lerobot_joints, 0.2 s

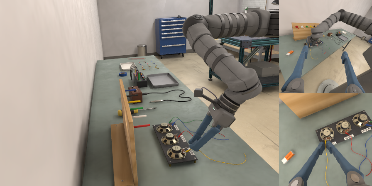R joints 94 28 -115 102 -152 100 93, 591 -200 61, 39 -37 -84, -68 -73 0, 8. L joints 20 35 -3 136 -109 89 -43, 391 79 296, 16 -94 -29, -97 -20 11, 124. Camera 1100 206 505, -55 -75 -37, -79 61 -6
{"right_j1.pos": 94.0, "right_j2.pos": 28.4, "right_j3.pos": -115.4, "right_j4.pos": 102.2, "right_j5.pos": -151.5, "right_j6.pos": 100.1, "right_j7.pos": 93.1, "right_grip.pos": 6, "left_j1.pos": 19.5, "left_j2.pos": 34.6, "left_j3.pos": -2.9, "left_j4.pos": 135.9, "left_j5.pos": -109.3, "left_j6.pos": 88.9, "left_j7.pos": -43.2, "left_grip.pos": 100}

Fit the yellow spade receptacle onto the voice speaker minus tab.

{"right_j1.pos": 92.7, "right_j2.pos": 29.1, "right_j3.pos": -115.3, "right_j4.pos": 101.4, "right_j5.pos": -152.3, "right_j6.pos": 98.6, "right_j7.pos": 93.5, "right_grip.pos": 7, "left_j1.pos": 19.5, "left_j2.pos": 34.6, "left_j3.pos": -2.9, "left_j4.pos": 135.9, "left_j5.pos": -109.3, "left_j6.pos": 88.9, "left_j7.pos": -43.2, "left_grip.pos": 100}
